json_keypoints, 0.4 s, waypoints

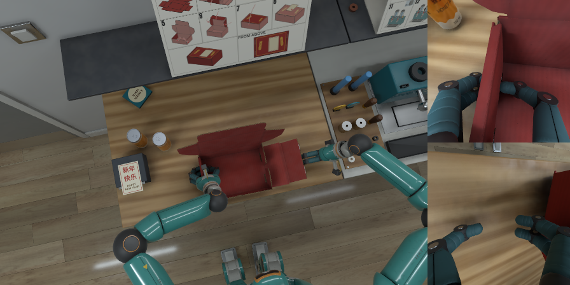R 518 -278 33, 0 42 -91, 0 91 42, 50, tips 0 -34 131, 12 34 132, -12 33 132. L 564 146 9, 56 14 -81, 10 -99 -10, 4, tips 0 9 128, 12 -12 132, -12 -13 129. Base. Camera 449 119 1193, 18 -3 -98, -20 -98 0
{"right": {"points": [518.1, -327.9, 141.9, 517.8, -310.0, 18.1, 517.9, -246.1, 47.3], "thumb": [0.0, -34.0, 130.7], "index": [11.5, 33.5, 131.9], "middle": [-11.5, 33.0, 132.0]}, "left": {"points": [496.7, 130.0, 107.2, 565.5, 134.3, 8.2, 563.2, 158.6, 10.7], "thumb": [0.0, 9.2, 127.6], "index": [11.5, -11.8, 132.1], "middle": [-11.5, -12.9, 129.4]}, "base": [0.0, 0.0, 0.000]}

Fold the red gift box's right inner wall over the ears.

{"right": {"points": [517.4, -292.3, 173.4, 517.8, -256.6, 53.6, 517.8, -197.5, 91.8], "index": [11.5, 33.4, 132.1], "middle": [-11.5, 33.6, 132.0]}, "left": {"points": [495.5, 131.1, 105.1, 564.9, 136.5, 6.9, 562.9, 156.3, 8.5], "thumb": [0.0, -6.1, 116.5], "index": [11.5, 6.2, 121.9], "middle": [-11.5, -0.4, 122.2]}, "base": [-0.4, 0.3, 0.000]}
